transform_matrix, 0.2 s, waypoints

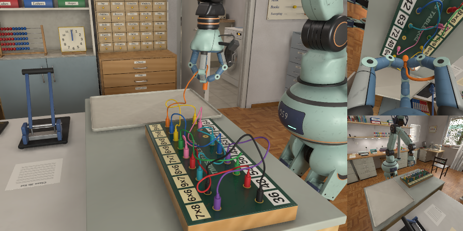R 456 93 215, 1 -1 -100, 100 -3 1, 8, tips 0 -12 132, 12 6 132, -9 6 131. Base. Camera 758 869 436, -24 -90 -37, -97 26 0
matrix: 0.031 0.999 0.008 0.456 0.999 -0.031 -0.012 0.093 -0.011 0.008 -1.000 0.215; gripper: 0.008; thumb: 0.000 -0.012 0.132; index: 0.012 0.006 0.132; middle: -0.009 0.006 0.131
base: 0.000 0.000 0.000

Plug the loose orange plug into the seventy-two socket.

matrix: 0.030 1.000 0.010 0.456 1.000 -0.030 -0.005 0.092 -0.005 0.010 -1.000 0.215; gripper: 0.000; thumb: 0.000 -0.006 0.128; index: 0.003 0.001 0.126; middle: -0.001 0.001 0.126
